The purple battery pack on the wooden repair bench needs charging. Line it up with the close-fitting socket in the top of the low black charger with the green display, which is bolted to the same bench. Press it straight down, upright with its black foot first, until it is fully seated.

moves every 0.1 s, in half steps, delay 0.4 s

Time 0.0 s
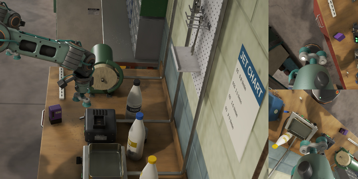C538 R478770565500600499419501558040e412685536 L395792663500600500581500441040e337705617

hold
R498504505500496500500
R494510515500490500500
R486522533500484500500
R479538553500478500500
R474550569500474500500
R471558580500472500500
R469562584502472499500
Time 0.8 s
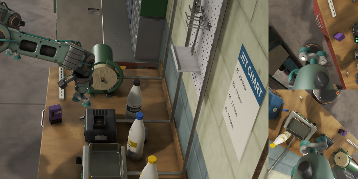C538 R476773570500600499414501550040e412687539 L395792662500600500581500441040e337705617

R467564585503472501500
R465562586501474502500
R468562586500474500500
R468562586502472499500
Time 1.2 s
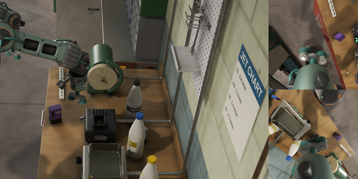C538 R471785586501600499406501534040e412694549 L395792663500600500581500441040e337705617

R467564585503472501500
R467564585503474501500
R470562585502474499500
R470564585502472499500
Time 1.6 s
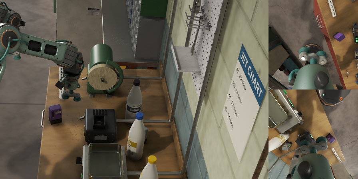C538 R464798605500600499401500513040e413705561 L395792663500600500581500441040e337705617

R469568584502472499500
R470572578502474499500
R474576574502474499500
R479578562502472499500
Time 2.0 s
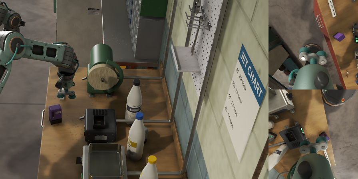C538 R456813624500600499400500492040e415719571 L395792663500600500581500441040e337705617

R486576544502472499500
R492562527503476501500
R498542513502482499500
R501522502502490499500
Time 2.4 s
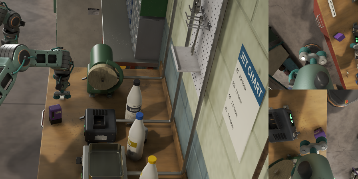C538 R450831641500600499405500469040e417739578 L395792663500600500581500441040e337705617

hold
hold
hold
R500502500500500500460
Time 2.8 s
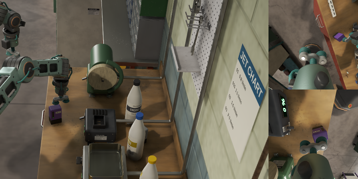C538 R449840643500600500409500459040e419750580 L395792663500600500581500441040e337705617

R497512504500498500500
R497524506
R497528504
R498524501
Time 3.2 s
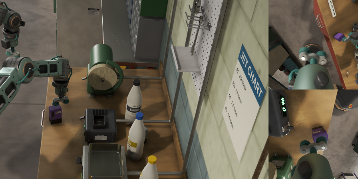C538 R449840643500600500409500458040e419750580 L395792663500600500581500441040e337705617

R498518501
R500514500
R500508500
R500506500
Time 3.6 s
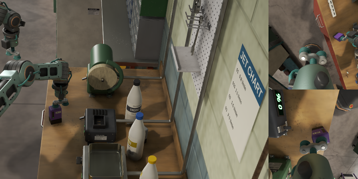C538 R448845644500600500409500458000e419754581 L395792663500600500581500441040e337705617

R500494500
R499474503503498496500
R498438505503490496500
R496410505502480495500
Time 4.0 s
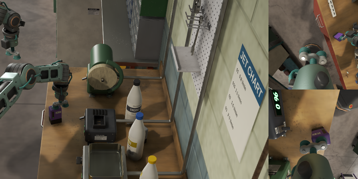C538 R448846644499600499409498458000e421756580 L395792662501600500581500441040e337705617

R497414502503474494500
R497434506504474495500
R498464505503484496500
hold
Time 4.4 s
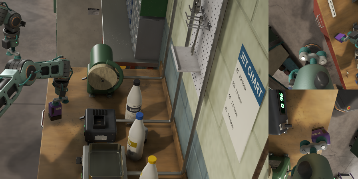C538 R448835645498600499413497451000e420749580 L395792663500600500581500441040e337705617

hold
R501496502503500494500
R501496502505500493500
hold
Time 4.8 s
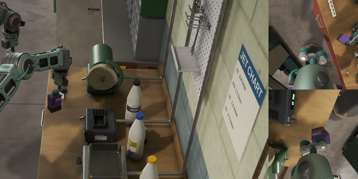C538 R447827645498600499420497441000e419744579 L395792663500600500581500441040e337705617

hold
R500496500504500495500
hold
R502494499503494494500
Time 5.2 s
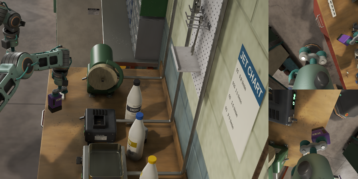C538 R448827645499600499420499440000e418744579 L395792663500600500581500441040e337705617

R508490498503488494500
R521482493504480495500
R534472488504470495500
R550466484503464496500
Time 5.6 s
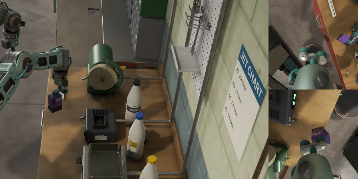C538 R448827645500600500421500439000e418743579 L395792663500600500581500441040e337705617

R561462478503462496500
R566464475504462495500
R569468476504462495500
R571474475505462497500
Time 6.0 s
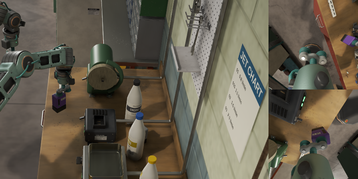C538 R455822642500600499435500424000e421742578 L395792663500600500581500441040e337705617

R572480474505462497500e563532470
R575484474505462497500e567542465
R575492474505464497500e559538463
R570494477505464497500e552540466
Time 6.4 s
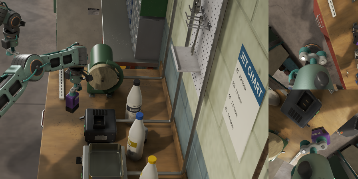C538 R470816636501600499460500408000e431742573 L395792663500600500581500441040e337705617

R560496480505462497500e543536470
R546498488506468499500e531528478
R531498494506476499500e521522484
R517498497506484499500e511510491
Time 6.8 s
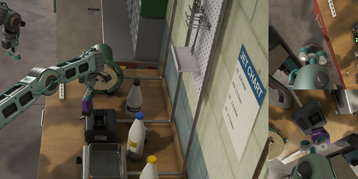C538 R485814630501600499488499401000e445753566 L395792663500600500581500441040e337705617

R507498501e506504494
Re505502497
R502494503505500502500
R501496502506500503500
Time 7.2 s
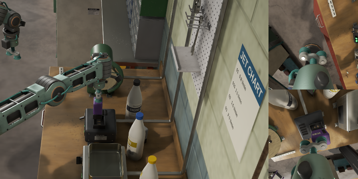C538 R492815628502600499508499400000e450757563 L395792663500600500581500441040e337705617

hold
hold
R505502504
R507508505505498502500
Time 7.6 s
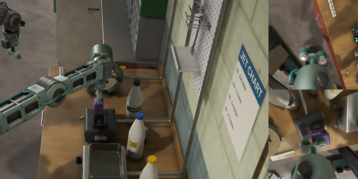C538 R492814628501600499508499400000e450758563 L395792663500600500581500441040e337705617

R507512505
R507512505
R505510504506500499500
R504506503
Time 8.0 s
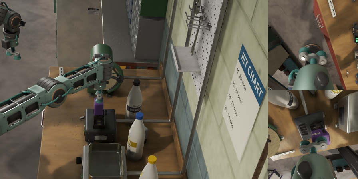C538 R493816628500600500508500400000e450759563 L395792663500600500581500441040e337705617

R502502503
R502500503
hold
hold
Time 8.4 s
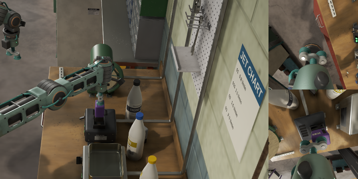C538 R494819628500600500509500400000e450761563 L395792663500600500581500441040e337705617

hold
hold
hold
R502496503
hold
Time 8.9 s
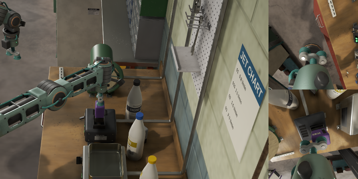C538 R494819628500600500509500400000e450762563 L395792663500600500581500441040e337705617

R504496503
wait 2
R503500501
R504504500
R504512503
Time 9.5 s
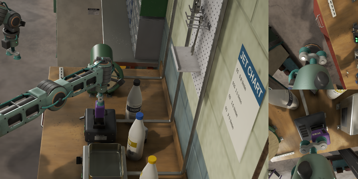C538 R494819629500600500509500400000e450762563 L395792663500600500581500441040e337705617

R504518503
R502518503
R502520503505500502500
R504524503
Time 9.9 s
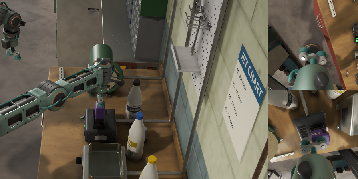C538 R494822628500600500509500400000e450763563 L395792663500600500581500441040e337705617

R505528504
R505534504e495516503 Le502500499
R505534504505500502500e494514506 Le503500498
R505532504e495516503
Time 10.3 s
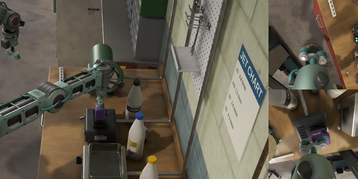C538 R494823628500600500509500400000e450765563 L394792662501600500581500441040e337705617

R505534502506500503500e498520501 Le497500502
Re499518498
Re500514500 Le502492503
Re499516498 Le504494503
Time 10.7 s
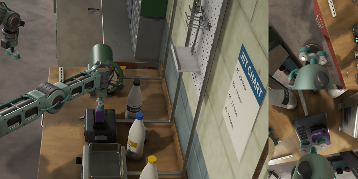C538 R494826629501600499509499400000e449766564 L394792662501600500581500441040e337706616

Re499512498 Le503484505
hold
R506530499
hold
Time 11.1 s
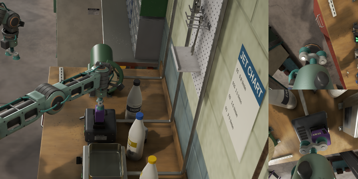C538 R494827629500600499509499400000e449767564 L394792662501600500581500441040e336707616

R508532498
R509532495
hold
R509532495506500503500
hold
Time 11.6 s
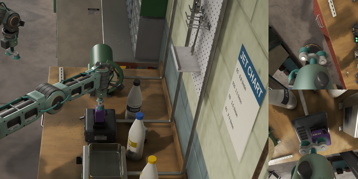C538 R494827629500600499509499400000e449767564 L394792662501600500581500441040e336707616

hold
R507516496
R505504497507500501500
R505496497
R503490498
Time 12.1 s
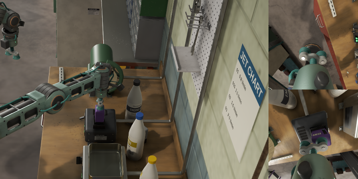C538 R494827629500600499509499400000e449767563 L394792663501600500581500441040e336707616

R503488498
hold
hold
hold
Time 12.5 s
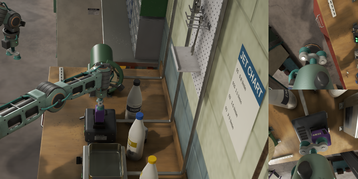C538 R494827628500600500508500400000e449764563 L395792663500600500581500441040e337707616

R503494501499500498530
hold
L499500498
hold
R501502502
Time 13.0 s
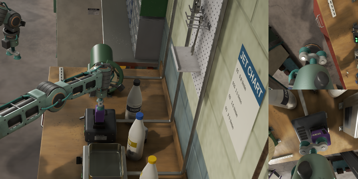C538 R494826628500600498508498400000e449765563 L395792663500600500581500441040e336707616

hold
hold
R500498500
R500496500
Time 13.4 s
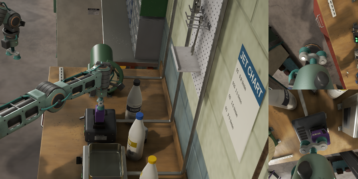C538 R494826628501600500508500400040e449764563 L395792662500600500581500441040e336706616

R500492500
R499480498
R497458499
R497440499
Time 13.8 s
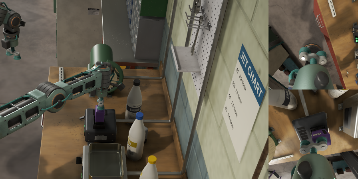C538 R495825629500600500508500400040e449764563 L395792663500600500581500441040e336707616

R496434497
R496440497
R497456499
R499474498
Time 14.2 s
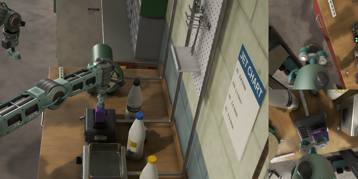C538 R494815629501600500508500400040e449759563 L395792663500600500581500441040e336707616

R500490500
hold
hold
hold
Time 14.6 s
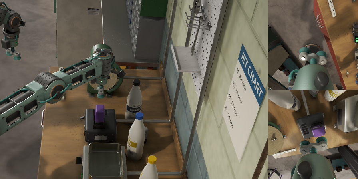C538 R494807628501600500508500400040e449752563 L395792663500600500581500441040e337707616

hold
hold
R498500497
hold
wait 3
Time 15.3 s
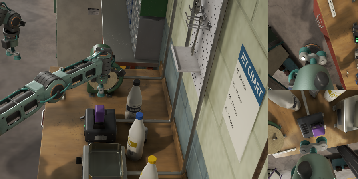C538 R494807628501600500508500400040e449752562 L395792663500600500581500441040e337707616

hold
hold
hold
hold
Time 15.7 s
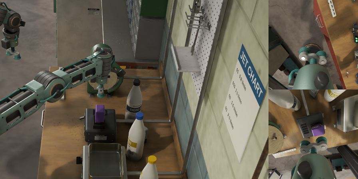C538 R494807628501600500508500400040e449752562 L395792663500600500581500441040e336707616

hold
hold
hold
hold
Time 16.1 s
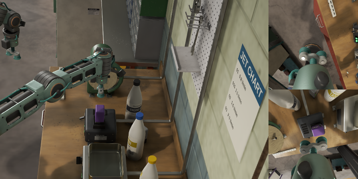C538 R494807628501600500508500400040e449752562 L395792663500600500581500441040e336707616

done
